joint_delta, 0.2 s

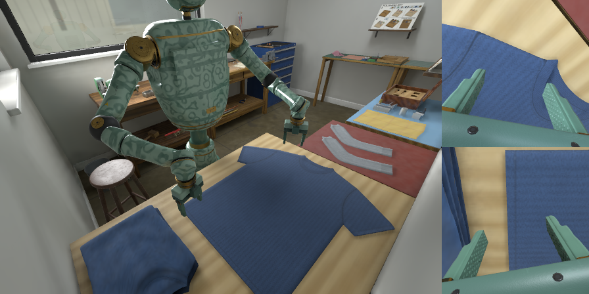R joints 34 49 -57 91 82 -90 49, 401 -322 89, -1 1 -100, -22 98 1, 77. L joints 28 38 -40 85 77 -104 -1, 428 309 90, 0 1 -100, 87 50 0, 76. Torso joints 484. Base. Camera 872 -544 692, -64 52 -56, 65 75 -5

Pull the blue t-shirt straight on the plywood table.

R500494496486494510421500 L496499496493491514462500
